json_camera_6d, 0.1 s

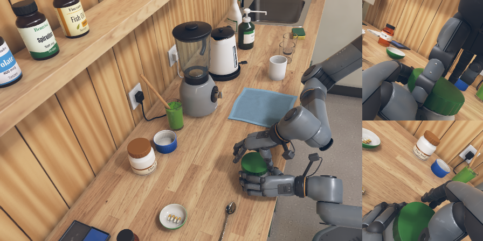R 234 135 926, 10 75 66, -88 -24 41, 96, tips 20 -8 124, 29 105 124, 6 106 125, -13 40 66. L 240 170 950, -43 -19 88, 89 -26 38, 87, tips 21 11 123, 28 -93 125, 6 -93 126, -16 -90 121. Camera 1721, -11 -75 -65
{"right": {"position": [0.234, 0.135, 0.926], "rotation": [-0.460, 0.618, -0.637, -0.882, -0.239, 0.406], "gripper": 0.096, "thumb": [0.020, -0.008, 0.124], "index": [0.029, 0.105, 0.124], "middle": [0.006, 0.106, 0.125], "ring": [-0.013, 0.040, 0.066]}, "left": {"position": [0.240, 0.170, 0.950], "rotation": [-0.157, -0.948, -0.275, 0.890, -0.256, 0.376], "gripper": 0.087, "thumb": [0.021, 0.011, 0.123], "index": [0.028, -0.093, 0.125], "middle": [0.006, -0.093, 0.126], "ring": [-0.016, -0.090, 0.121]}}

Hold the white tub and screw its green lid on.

{"right": {"position": [0.237, 0.137, 0.926], "rotation": [-0.176, 0.663, -0.727, -0.978, -0.030, 0.208], "gripper": 0.096, "thumb": [0.016, -0.030, 0.114], "index": [0.029, 0.105, 0.124], "middle": [0.006, 0.105, 0.125], "ring": [-0.013, 0.041, 0.066]}, "left": {"position": [0.237, 0.170, 0.952], "rotation": [-0.167, -0.947, -0.273, 0.891, -0.263, 0.370], "gripper": 0.072, "thumb": [0.019, -0.032, 0.126], "index": [0.026, -0.069, 0.124], "middle": [0.006, -0.066, 0.121], "ring": [-0.016, -0.083, 0.121]}}
